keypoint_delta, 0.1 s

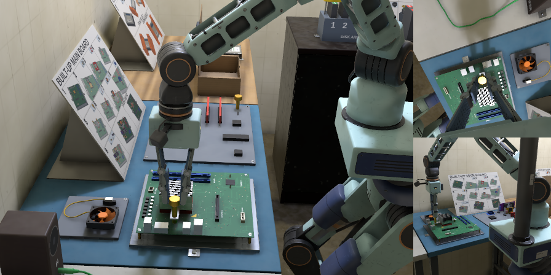R -46 628 910, -1 100 -1, -100 -1 6, 22. Base. Camera 727, 2 48 88, 100 -3 0

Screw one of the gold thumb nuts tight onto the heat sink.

R500500500495500500505500500 B500500500
